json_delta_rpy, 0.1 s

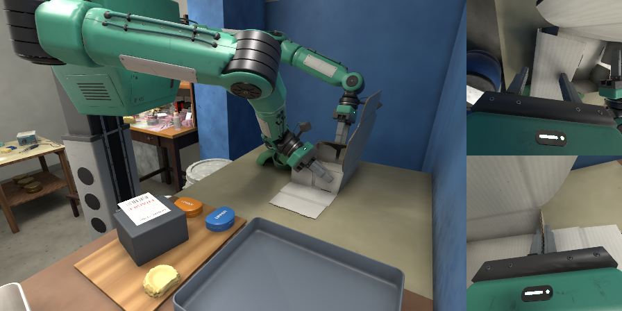R 630 78 51, 81 -26 -52, -31 -95 -1, 2. L 673 320 90, -12 -33 -94, -33 -88 35, 60. Base. Camera 579 -649 396, -30 88 -37, 95 31 -3

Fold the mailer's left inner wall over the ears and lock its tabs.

{"right": {"grip": 0.04}, "left": {"position": {"x": -0.6, "y": -8.6, "z": -5.3}, "rotation": {"roll": 0.6, "pitch": -2.2, "yaw": 0.5}, "grip": 0.47}}
